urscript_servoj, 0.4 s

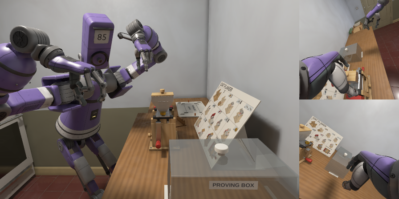R joints 124 78 -51 102 98 -81 2, 491 -341 318, 19 9 -98, 89 42 21, 40, tips 15 19 124, 23 74 125, 6 74 125, -10 40 66. L joints 155 39 -70 113 103 -91 52, 395 41 369, 1 -2 -100, -86 50 -2, 51, tips 15 -2 124, 16 -91 125, 7 -44 74, -10 -40 66. Torso joints 372. Base. Camera 911 -657 437, -55 79 -25, 83 56 -6
servoj([2.1564, 1.3561, -0.8980, 1.7780, 1.7187, -1.4189, 0.0425]) # right
rq_move(149) # right
set_thumb([0.015, 0.019, 0.124]) # right
set_index([0.023, 0.074, 0.125]) # right
set_middle([0.006, 0.074, 0.125]) # right
set_ring([-0.010, 0.040, 0.066]) # right
servoj([2.7064, 0.6757, -1.2217, 1.9723, 1.8051, -1.5804, 0.9151]) # left
rq_move(120) # left
set_thumb([0.015, -0.002, 0.124]) # left
set_index([0.016, -0.091, 0.125]) # left
set_middle([0.007, -0.044, 0.074]) # left
set_ring([-0.010, -0.040, 0.066]) # left
set_torso([0.372])
set_base([0.000, 0.000, 0.0000])

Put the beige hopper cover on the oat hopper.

servoj([2.1533, 1.3582, -0.8995, 1.7805, 1.7185, -1.4149, 0.0425]) # right
set_thumb([0.015, 0.020, 0.124]) # right
set_index([0.024, 0.074, 0.125]) # right
set_ring([-0.010, 0.040, 0.065]) # right
servoj([2.7002, 0.6492, -1.1232, 2.0040, 1.8407, -1.6578, 0.9920]) # left
rq_move(121) # left
set_middle([0.006, -0.043, 0.074]) # left
set_ring([-0.010, -0.041, 0.065]) # left
set_torso([0.374])
set_base([0.000, 0.000, -0.0001])
